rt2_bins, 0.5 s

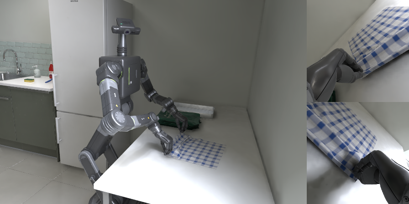R 348 -136 817, 0 0 -100, 100 3 0, 0, tips 15 48 123, 21 56 125, 4 51 125, -13 49 122, -28 51 109. L 388 150 847, 15 -3 -99, -96 22 -16, 0, tips 14 -40 125, 20 -50 125, 4 -48 126, -13 -47 122, -28 -49 110. Base. Camera 629 -1311 1450, -29 92 -26, 95 31 4

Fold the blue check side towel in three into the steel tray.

0 127 127 142 128 124 128 255 128 129 128 128 128 128 128 128 128 128 128 128 128 127 128 128 128 128 128 128 128 255 128 128 128 128 128 128 128 128 128 128 128 128 128 128 128 128 128 128
